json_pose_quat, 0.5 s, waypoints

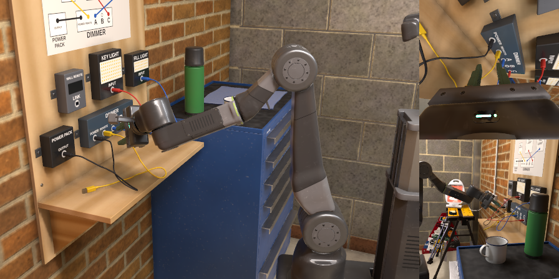R 646 -104 137, 65 -57 -50, 23 -47 85, 33. Base. Camera 188 1148 589, 15 -93 -33, -99 -16 1
{"arm": {"position": [0.646, -0.104, 0.137], "rotation": [0.434, 0.820, 0.276, 0.251], "gripper": 0.033}, "base": [0.000, 0.000, 0.000]}

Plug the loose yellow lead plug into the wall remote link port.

{"arm": {"position": [0.635, -0.068, 0.155], "rotation": [0.154, 0.902, 0.312, 0.257]}}
